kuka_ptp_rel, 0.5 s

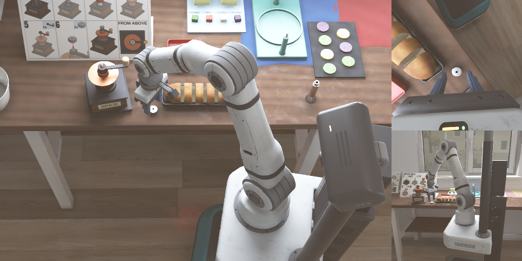R joints 34 20 116 0 44 -11, 438 -259 42, 0 0 -100, 39 92 0, 48. Torso joints 355. Base. Camera 185 652 1533, 6 -49 -87, -99 -16 2

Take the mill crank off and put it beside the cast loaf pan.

PTP_REL {A1 -1.50, A2 -3.58, A3 -12.38, A4 0.22, A5 16.16, A6 27.50}
GRIP(51.4)
